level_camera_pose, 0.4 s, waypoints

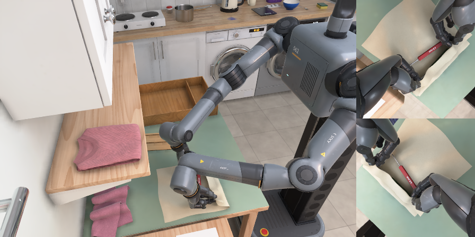R 58 838 684, 84 53 15, -47 83 -30, 0, tips 17 44 120, 24 58 124, 6 56 123, -14 42 56. L 89 838 531, 84 53 16, 54 -83 -11, 0, tips 17 -38 123, 24 -51 125, 6 -49 125, -14 -42 56. Base. Camera 1699, -3 64 77, 100 5 0
R514709421584553515453583470000t500500500i500500500m500500500r500500500 L522709383584553516554417489000t500500500i500500500m500500500r500500500 B500500500

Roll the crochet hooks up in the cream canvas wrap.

R514709421583554515452582470000t501503499i500495498m500499499r500499504 L522709383583554516556418489001t504474489i499516493m500512493r500501502
